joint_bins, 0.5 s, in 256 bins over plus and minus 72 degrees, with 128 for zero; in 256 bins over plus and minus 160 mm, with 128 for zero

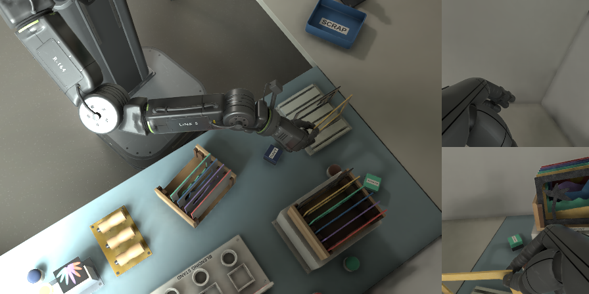R joints 52 12 -51 71 30 -42 84, 685 44 122, 20 77 -60, 96 -29 -5, 0, tips 12 34 105, 14 45 106, 6 37 58, -8 34 52, -18 33 47. L joints -15 132 32 134 -124 74 -6, 512 262 414, 83 -24 -50, -29 -96 -2, 81, tips 13 10 103, 18 -89 104, 3 -89 105, -11 -90 102, -24 -88 86. Torso joints 710. Base. Camera 789 -379 1030, -24 26 -94, 75 66 -1

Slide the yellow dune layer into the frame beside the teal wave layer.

131 148 137 155 147 112 125 0 128 128 128 128 128 128 128 128 128 128 129 127 128 129 127 128 128 128 128 128 128 128 255 128 128 128 128 128 128 128 128 128 128 128 128 128 128 128 128 128 128 128
